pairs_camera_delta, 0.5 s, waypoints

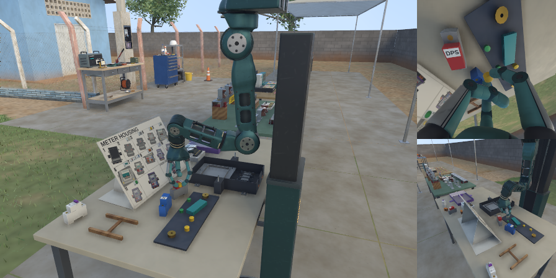R -115 177 1139, 7 100 5, 21 3 -98, 25, tips 0 29 106, 13 8 150, -15 9 151. Base. Camera 646, 0 -94 -34

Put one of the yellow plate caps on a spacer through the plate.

position x=+69 y=-38 z=+103 rotation rx=+0.4 ry=+14.8 rz=+5.2 grip=-15 thumb thumb_x=+0 thumb_y=+0 thumb_z=-1 index index_x=-12 index_y=-6 index_z=-7 middle middle_x=+11 middle_y=-7 middle_z=-6 | base forward=+0 left=+0 turn_left=+0.0
